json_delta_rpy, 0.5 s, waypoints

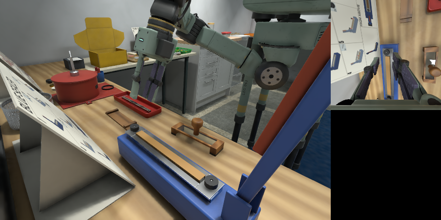R 746 -105 990, 33 -8 -94, -94 2 -33, 34. Base. Camera 979 268 1161, -57 -69 -46, -77 64 0

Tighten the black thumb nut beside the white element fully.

{"arm": {"position": {"x": -43.9, "y": 4.7, "z": 48.6}, "rotation": {"roll": -24.1, "pitch": -0.3, "yaw": 41.7}}, "base": {"forward": 0.0, "left": -0.1, "turn_left": 0.0}}
